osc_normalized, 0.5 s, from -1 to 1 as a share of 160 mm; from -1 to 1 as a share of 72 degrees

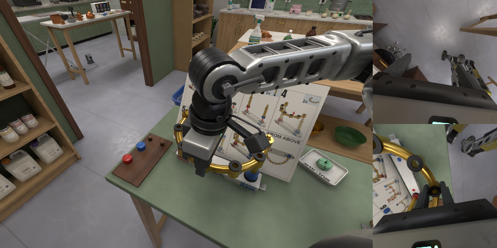R 307 -155 1031, 1 0 -100, -64 77 -1, 27. L 342 455 1150, 0 0 -100, 0 -100 0, 110. Base. Head -23 41. Camera 117 -33 1344, 69 -29 -66, -39 -92 0

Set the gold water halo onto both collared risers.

[0.001, 0.000, -0.008, 0.001, 0.003, 0.000, 0.21, 0.000, 0.000, 0.000, 0.000, 0.000, 0.000, -1.00, 0.000, 0.000, 0.000, 0.000, 0.000]
